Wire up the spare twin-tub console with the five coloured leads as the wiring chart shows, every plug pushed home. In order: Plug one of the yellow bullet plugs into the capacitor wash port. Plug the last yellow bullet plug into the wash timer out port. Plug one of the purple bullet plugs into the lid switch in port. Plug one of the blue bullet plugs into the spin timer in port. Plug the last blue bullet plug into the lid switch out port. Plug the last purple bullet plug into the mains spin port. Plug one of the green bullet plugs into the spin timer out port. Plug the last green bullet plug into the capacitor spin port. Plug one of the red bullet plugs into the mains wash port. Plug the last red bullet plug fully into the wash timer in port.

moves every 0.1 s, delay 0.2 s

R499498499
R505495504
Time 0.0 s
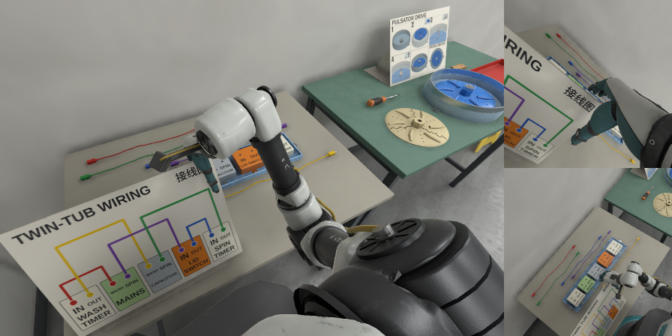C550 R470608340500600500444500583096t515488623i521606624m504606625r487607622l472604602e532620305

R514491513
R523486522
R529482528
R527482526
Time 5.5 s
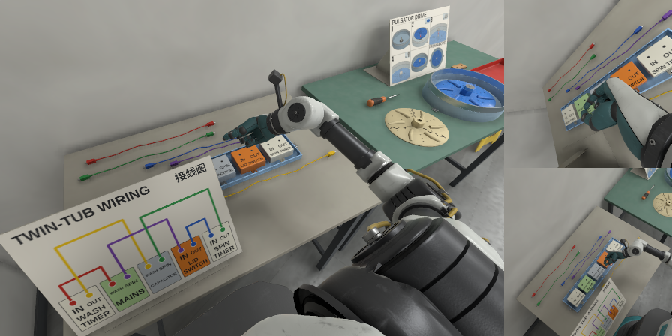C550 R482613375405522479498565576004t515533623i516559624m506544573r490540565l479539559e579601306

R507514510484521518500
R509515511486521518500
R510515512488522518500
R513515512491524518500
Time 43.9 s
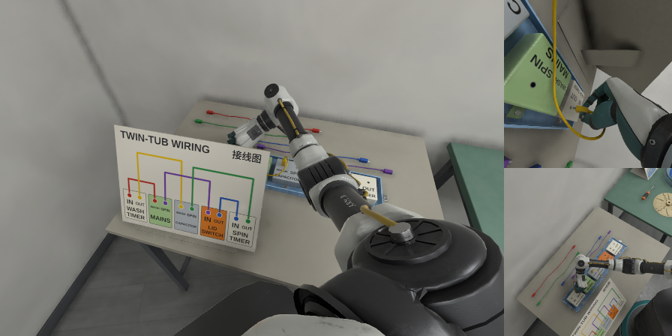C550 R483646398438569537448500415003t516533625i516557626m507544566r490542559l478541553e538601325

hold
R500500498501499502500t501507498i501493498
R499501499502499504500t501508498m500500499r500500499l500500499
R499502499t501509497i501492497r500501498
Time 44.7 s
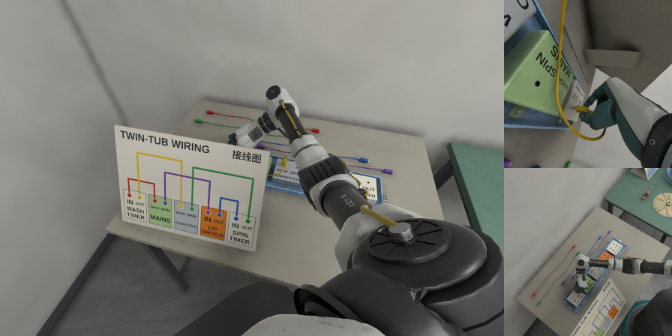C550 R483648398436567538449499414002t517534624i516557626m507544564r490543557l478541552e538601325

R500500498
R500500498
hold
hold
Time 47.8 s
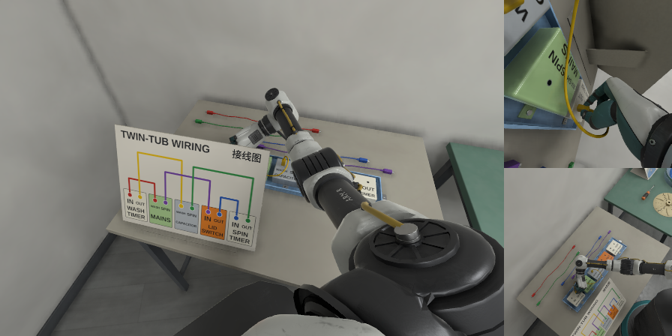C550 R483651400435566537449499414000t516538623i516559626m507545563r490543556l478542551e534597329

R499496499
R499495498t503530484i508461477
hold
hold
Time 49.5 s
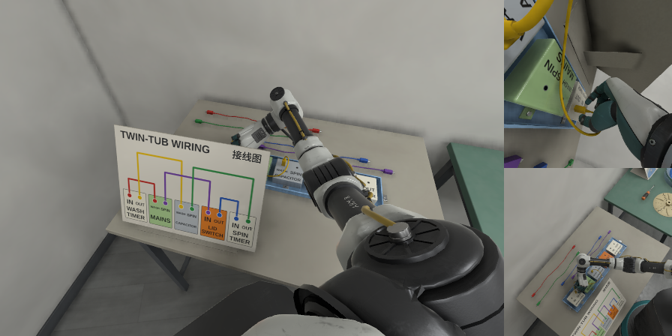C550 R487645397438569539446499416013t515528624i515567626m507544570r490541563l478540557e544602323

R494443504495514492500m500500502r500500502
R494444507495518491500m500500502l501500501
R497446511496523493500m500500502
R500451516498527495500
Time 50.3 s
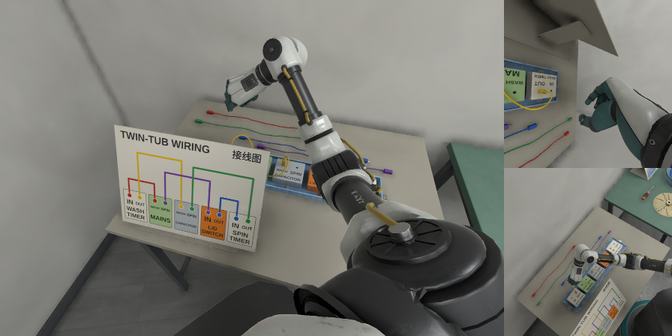C550 R489606408478581554410504457013t515528624i515567625m506543574r490541566l479539560e542597328

R514476539506529502500
R513473539506529503500
R511472536505527504500
R509473531504524504500
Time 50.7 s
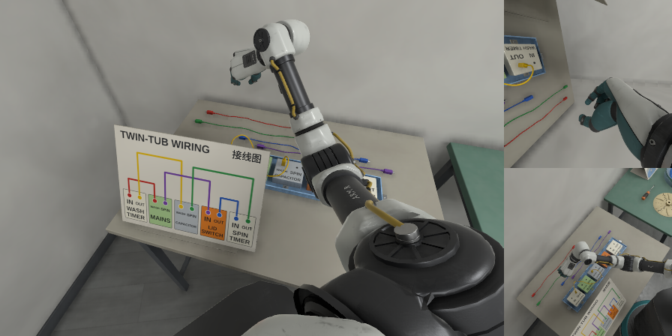C550 R496595425502577564400504498013t515528624i515567625m506543574r490541566l479539560e535593331

R508477525503520503500
R506482520503516502500
R504487514503512501500
R503491509502508500500
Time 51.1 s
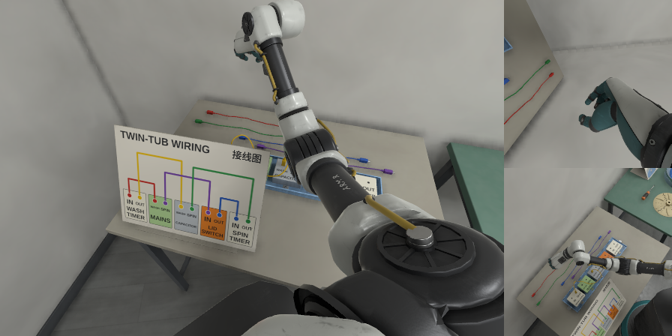C550 R501585438519574564405498531013t515528624i515567625m506543574r490540566l479539560e526586334

R501495504501504500500
hold
R500498498501500500500
hold
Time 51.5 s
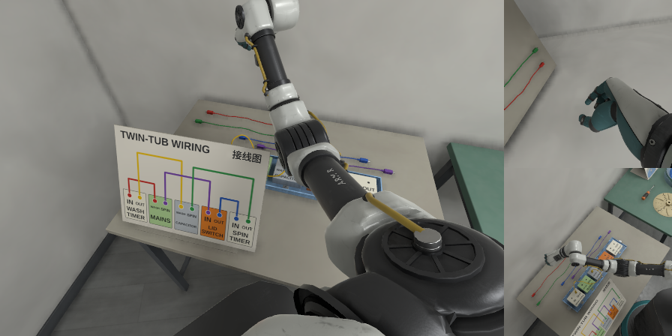C550 R502582442525573564408496540013t515528624i515567625m506543574r490541566l479539560e524584335

hold
B500500499
B500501493
B501503480
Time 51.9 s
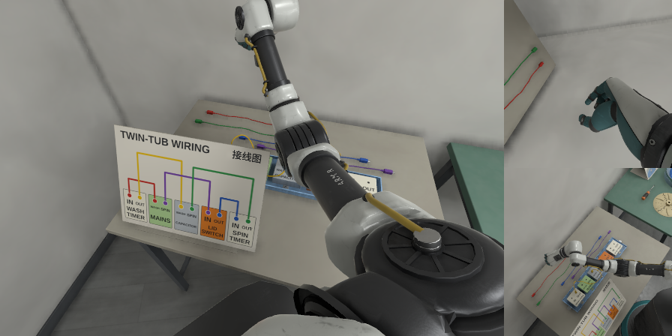C550 R502582442525573564408496540013t515528624i515567625m506543574r490541566l479539560e524584335

R500498498 B502505466
B503507453
B504509441
B504510433
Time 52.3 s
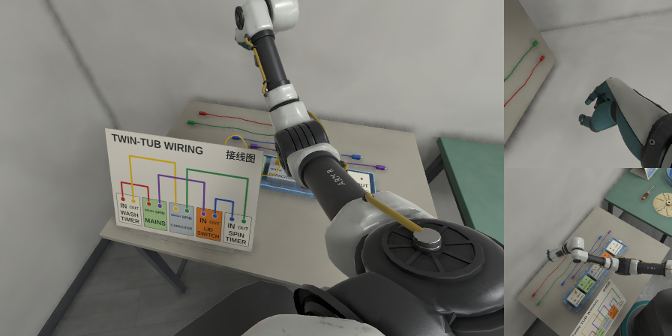C550 R502582442525573564408496540013t515528624i515567625m506543574r490541566l479539560e525584334

B505511427
B505511425
B505511424
B504511427
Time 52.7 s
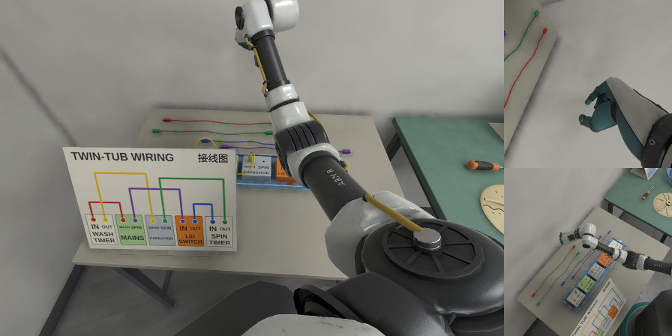C550 R502582442525573564408496540013t515528624i515567625m506543574r490541566l479539560e526584334

B504510435
B504508444
B503507453
B502505467
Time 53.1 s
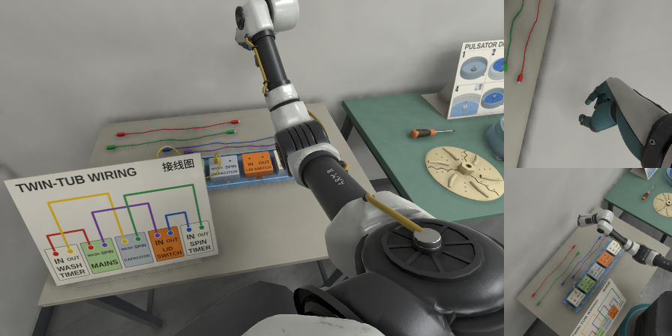C550 R502582442525573564408496540013t515528624i515567625m506543574r490541566l479539560e526584335

B501503481
hold
hold
hold
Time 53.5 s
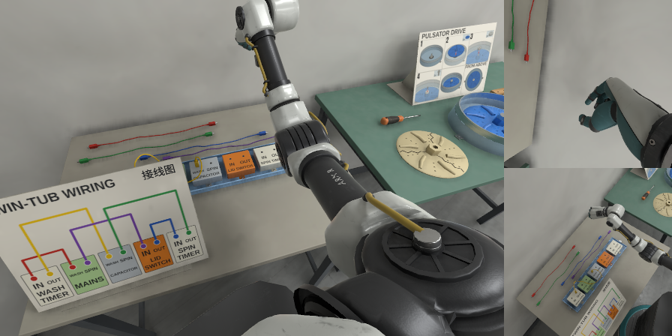C550 R502582442525573564408496540013t515528624i515567625m506543574r490541566l479539560e524584335

hold
hold
R499501498e501503501
R500509498e501510501
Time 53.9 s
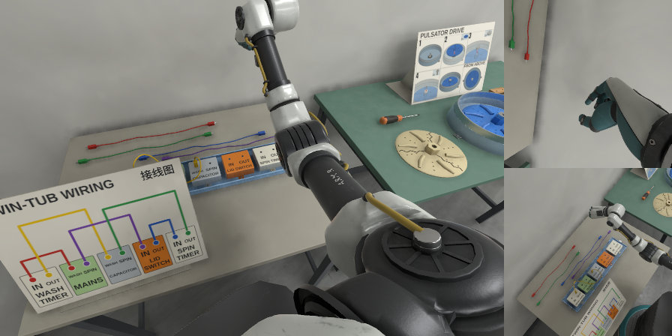C550 R502582442525573564408496540013t515528624i515567625m506543574r490541566l479539560e524584335

R500517498e501518501
R500522499e502523501
R500526499e502526501
R500524499e502525501
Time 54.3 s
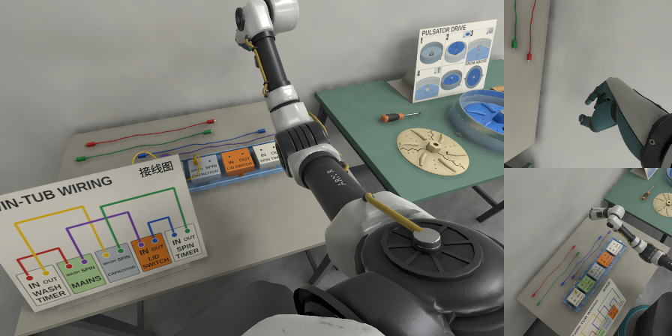C550 R502583441525573564408496540013t515528624i515567625m506543574r490540566l479539560e525587335

R500520498e501523502
R499516498e501521503
R499517498500500500500e501522503
R500518498e501523503
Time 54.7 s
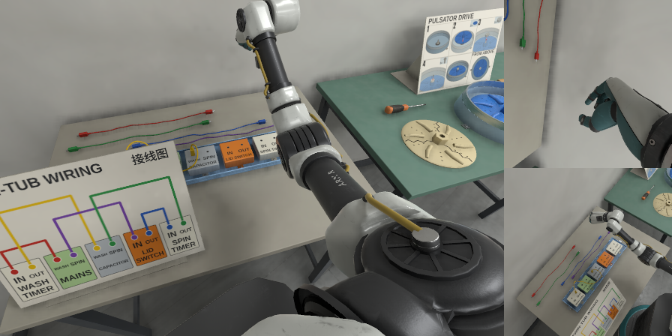C551 R503585440525573564408496540013t515528624i515567625m506543574r490541566l479539560e526588333

R500519498e502524503
R500517498e502523503
R500512498e501520504
R500505498e501513504
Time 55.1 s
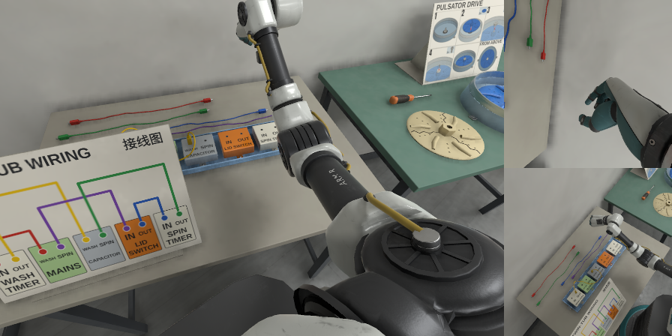C552 R505584438525573564408496540013t515528624i515567625m506543574r490541566l479539560e528588332

R500498498
hold
hold
hold
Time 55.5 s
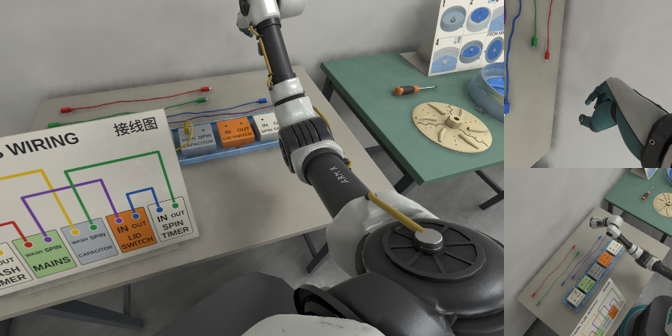C552 R506580436525573564408496540013t515528624i515567625m506543574r490541566l479539560e529586332

hold
R502507497500505500500
R506514496499511500500
R509521494498515500500
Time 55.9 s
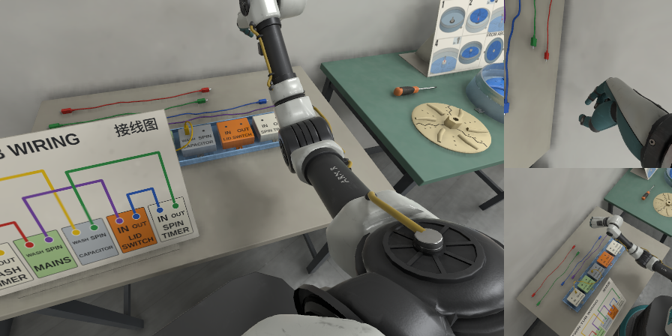C552 R506581437525573564409496541013t515528624i515567625m506543574r490541566l479539560e528587331

R511524493497519500500
R513531492498523499500
R516536491498526499500
R517538489498527499500
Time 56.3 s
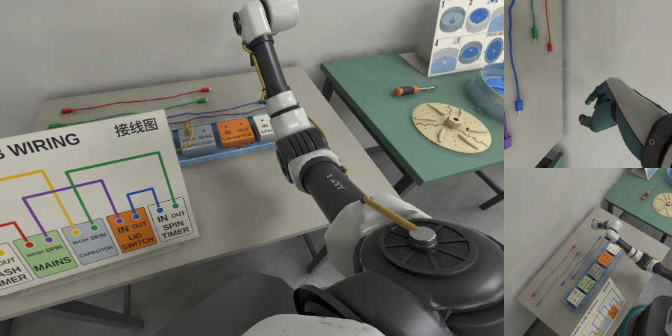C552 R511591434540575553421498562013t515528624i515567625m506543574r490541566l479539560e526593328

R518537488499528499500
R516533488499525500500
R514530489500522500500
R513526493500516500500
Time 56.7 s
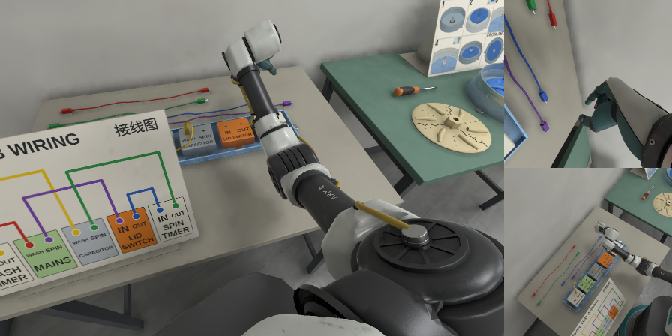C552 R519607429557575532451500587013t515528624i515567625m506543574r490540566l479539560e523599323

R510525495500511499500
R507519497
R504513498
R503504499
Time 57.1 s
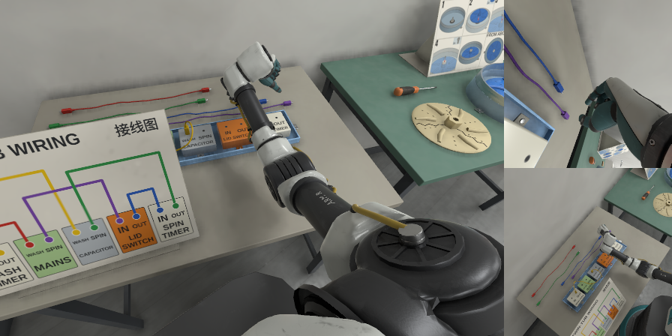C552 R524619426563575519471500596013t515528624i515567625m506543574r490541566l479539560e522602321

R501500499
hold
hold
hold
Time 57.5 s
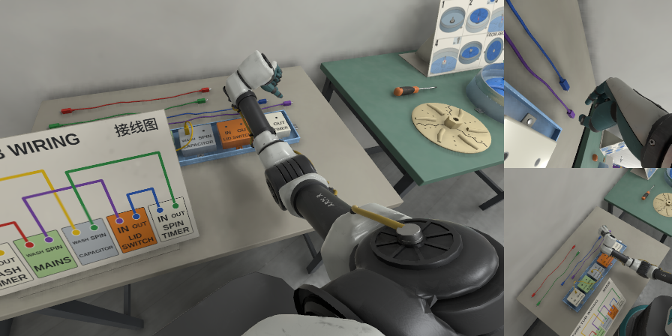C552 R525621427563575519470500596013t515528624i515567625m506543574r490541566l479539560e523602321

R505504500
R511511501
R515516502
R515516502
R512516502
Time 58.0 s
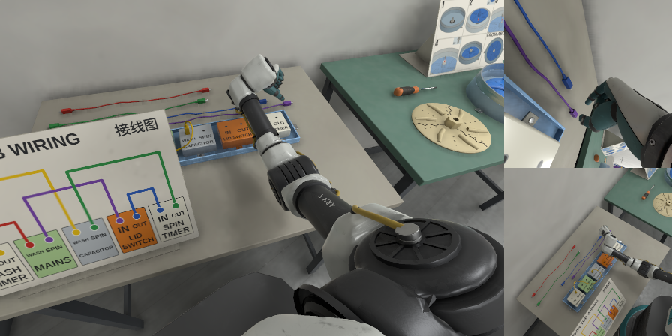C552 R529626428563575519470501596013t515528624i515567625m506543574r490540566l479539560e526603320

R509515501
R506511501
R504507500
hold
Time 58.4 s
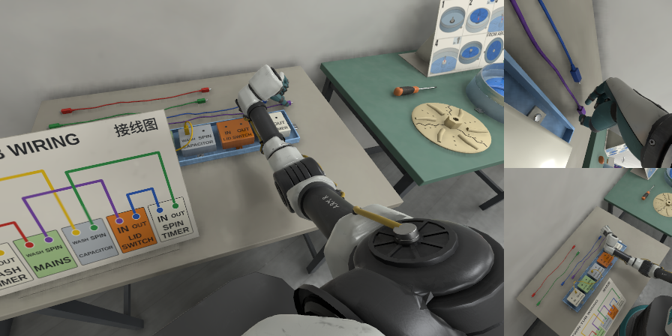C552 R533633429563575519470501596013t515528624i515567625m506543574r490541566l479539560e528604320

hold
hold
Rt500505500i500495500
hold
Rt500505500i500494500
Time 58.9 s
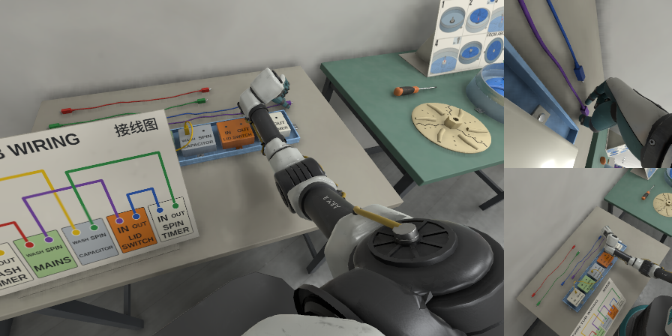C552 R534634429563575519470500596011t515529625i515566626m506543574r490541566l479539560e528604320

Rt500505500i501494500
Rt500505500i501494500
Rt500503500
R500499499t501504498i501495498l500500499
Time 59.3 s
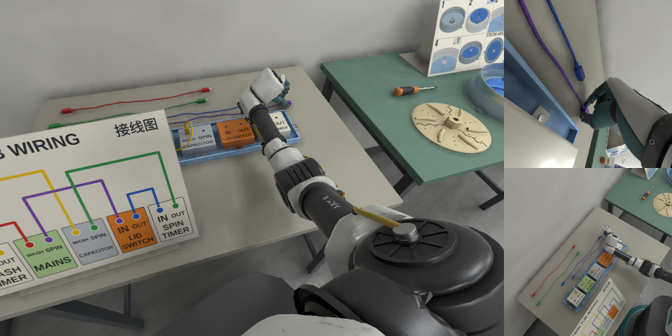C552 R533634429563575519470500596003t515534625i516560626m506543574r490541566l479539560e528604320

Rt501509496i501491496m500500497r500500497l501500498
R500499498t501513495i502488495l501500497
Rt501512496m500500497r500500497
Rm500500497r500500497l501500497
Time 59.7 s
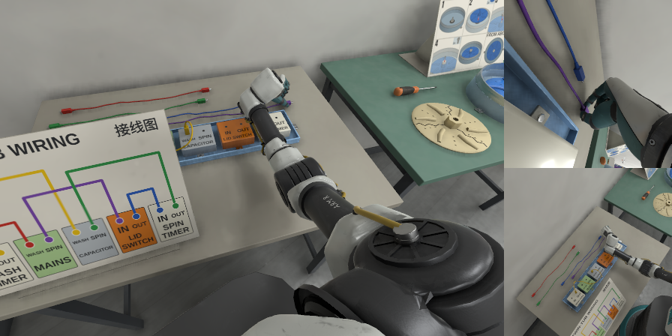C552 R534634429563575519470500596001t515535624i516558625m506544572r490540564l479539558e528604320

Rm500500497r500500497
Rm500500497r500500497l500500498
Rm500500497r500500497l500500498
hold
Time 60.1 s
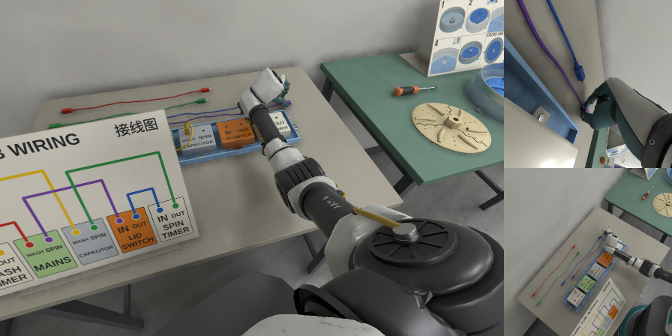C552 R534634429563575519470500596001t515535624i516558625m506544568r490540560l479539555e528604320

R499492499500500501500m500500497r500501497l500501498
R498482499500500502500
R494474500501501507500m500500497
R488475501501502514500t501509497i501491497m500501498r499501499l500501499
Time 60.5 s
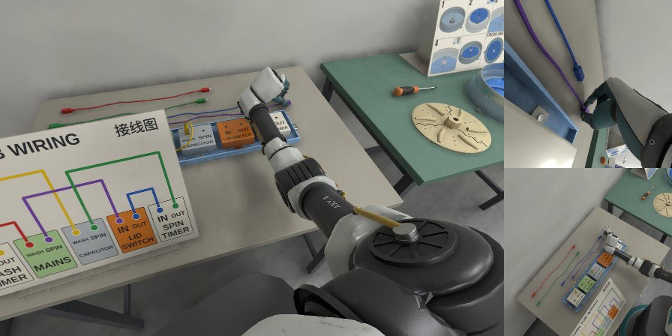C552 R533631429562576519470500596001t515535624i516558625m506544565r491541557l479540552e529603320

R482480501500502521500t501506499i501494499
R477485501499502526500t501504499i501495499m500500501r499501500l500501500
R475486499498502528500m500500502r500501501l500500501
R475485496497501529500r500500502
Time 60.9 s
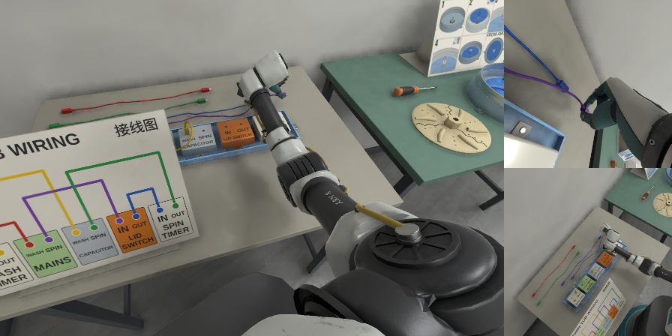C552 R525624430539590518474492596002t515535624i516559626m506545563r490542556l478541552e530601323

R476481492497500530500i500495498m500500502l501500501
R478477487495499530500t501506499i500494498
R479474482493498529500t501507498i501493498
R480471479492497529500t501509498i501492498m500500499r500501499l500500499
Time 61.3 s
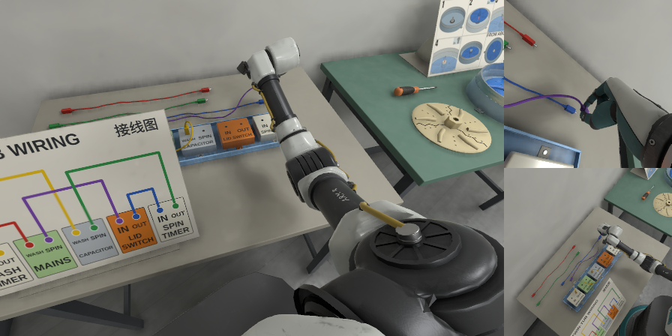C552 R514618427498599513479487597002t515534624i516558625m506544566r490542558l479541553e537600324

R480472475491496529500t501510497i501491497m500500498r500501498
R481475472490496529500t501511497i501490496l500501499
R482485466490495527500t501511496i502488495m500501498l500501499
R482497457490494526500i502489496
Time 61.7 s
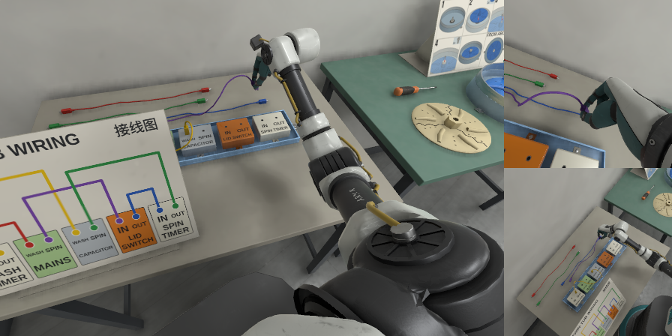C552 R503607417458591500480490597002t515535624i516558625m506544564r490543557l478541552e550599322

R482508452490495522500r500501499
R483514454490495517500
R485518463492496512500
R486520474495497508500
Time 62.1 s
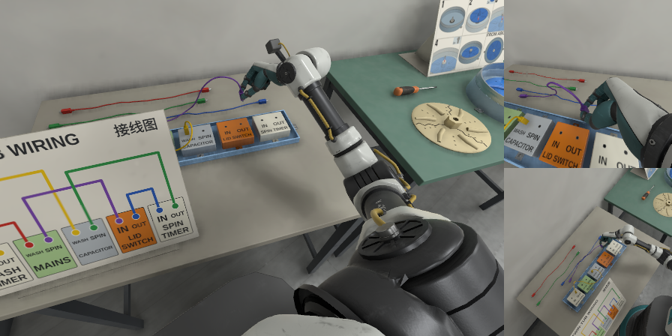C552 R494608399432572485474497597002t515535624i516558625m506545563r490543556l478542551e568601313

R489518484497499504500t501509497i501491497
R492515491t501506499i500494499
R496510496t501505499i500496499m500499501r500499501l501499501
R499503498500499500500m500499502r500499502
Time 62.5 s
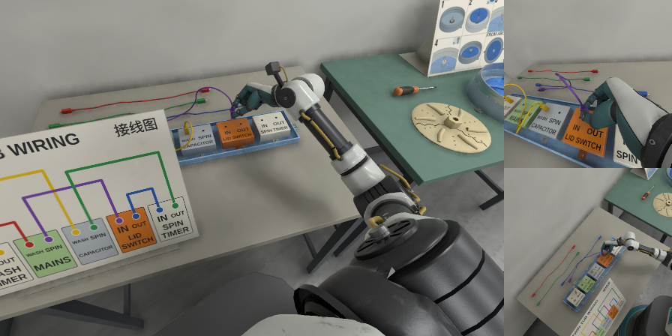C552 R490616391428566479473500596002t515535624i516558625m506545563r490543556l478542551e569605308

Rt501505499i501495498l501499502
R500498499m500500502
hold
hold
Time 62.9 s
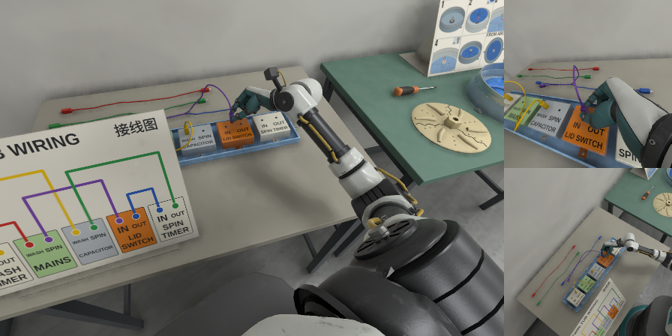C552 R490617391428566479472500596002t516535624i516559625m507544565r490542558l479541553e569606308

hold
R495498497t500506498i501493498
R490499496500500499500t500507498i501492498m500500499l500500499
R488499495500500498500r500500499l500501499
R489499495501501498500t501507498
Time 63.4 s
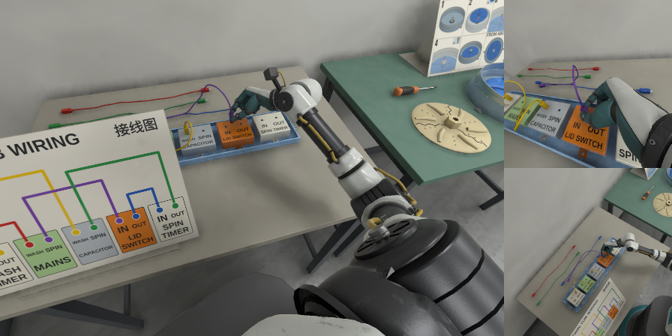C552 R488618390428566478472500596002t516535624i516559625m507544566r490542558l479541553e567607307

R493501496m500500499
R497502498500500499500
R500502499
R500502499
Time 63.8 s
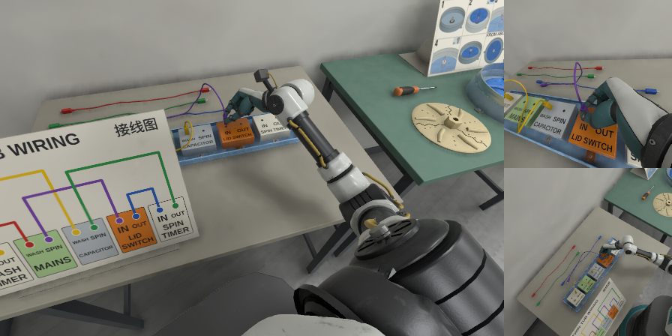C552 R485618389429568479472500596002t516535624i516558626m507544564r490542557l478541552e563610307

R500502498
R500502498
hold
Rt500508498i501491497m500500499r500500499l500500499
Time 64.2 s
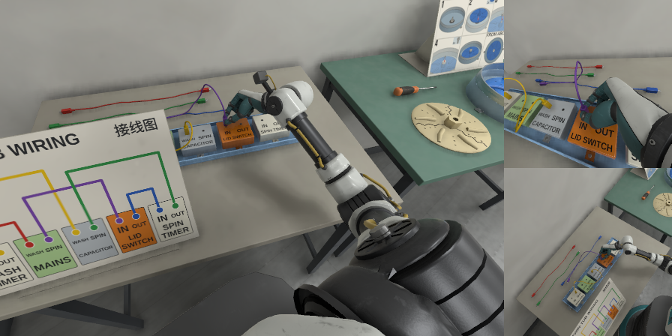C552 R485620389429568479472501596002t516535624i516558626m507544564r490542557l478541552e563610306

Rt501510497i502489496
Rt500512496i502488495r500501499
Rt501514495i502487495
Rt501515495i502485495
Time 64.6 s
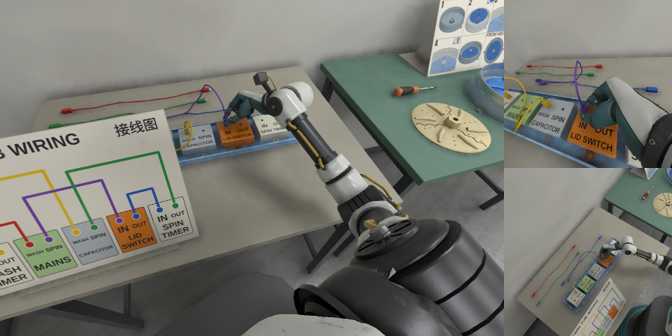C552 R485620389429568479472501596002t516535624i516558625m507545563r490542557l478541551e563610307

Rt501517494i503484494
Rt502520492i504480491
R500500498t503531485i506469484
hold
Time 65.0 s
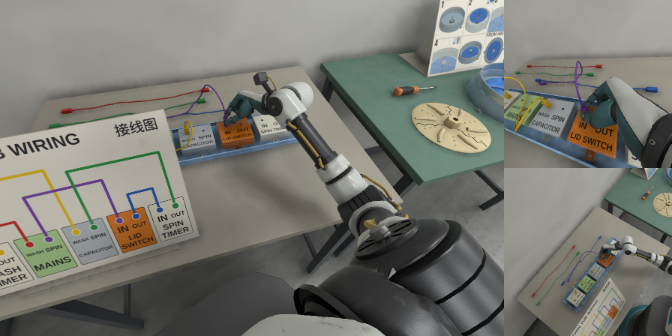C552 R485620389430568479472501596001t516535624i516558625m507544563r490543556l478541551e563610307

R500500498t503526489i502473487m500501499
R499502498t505529486i505470484
R499504498500497500500t505532484i506467482
R500504499499494500500t506534482i507466480
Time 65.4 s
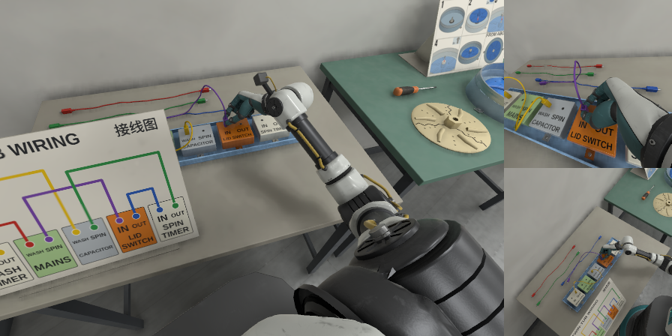C552 R485620389429568479472501596000t515536624i516558625m507545563r490543556l478541551e563610306

R500505499499493499500
R500505498500495499500
R500506497500504499500t505533483
R501506495499513499500
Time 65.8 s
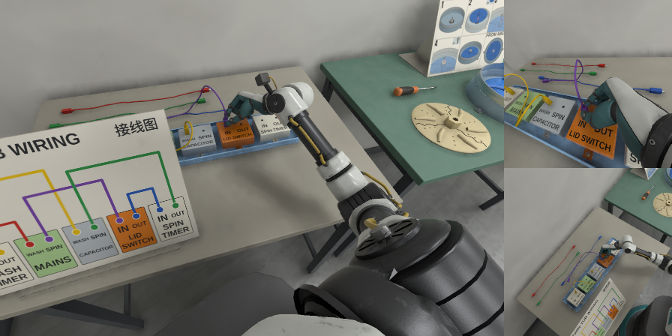C552 R485621389431567474465501594000t515537623i516558625m507545562r490543556l478541551e562609308

R501505494499518499500
R501505494499516499500
R500505496500507500500
R500505498499496500500
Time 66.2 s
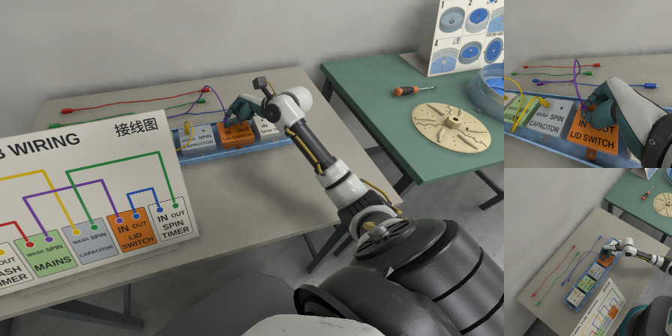C552 R485622389428568487482500598000t515538623i516559625m507545562r490543556l478541551e562614302

R500506499499490499500
R500506500499488499500
R500505499499492499500
hold
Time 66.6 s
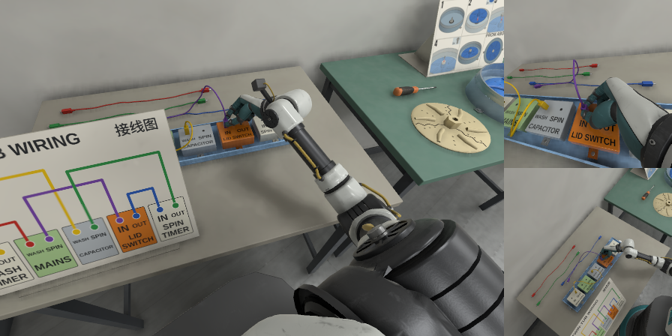C552 R485622389428567483477500597000t516538623i516559625m507545562r490543556l478541551e563611305

R500505497
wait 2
R500502497
R500499498
R500497498
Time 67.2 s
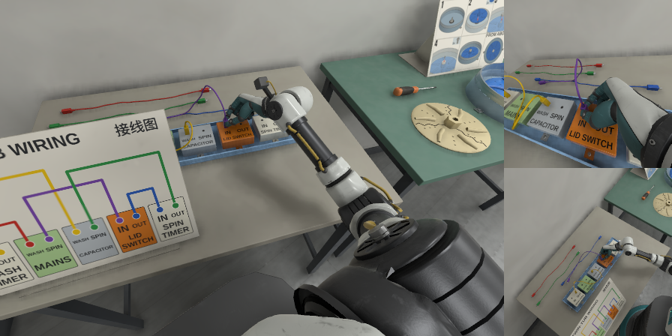C552 R485622389429567480472500596000t516538623i516559625m507545562r490543556l478541551e563611306

R500496498
hold
hold
R500496498
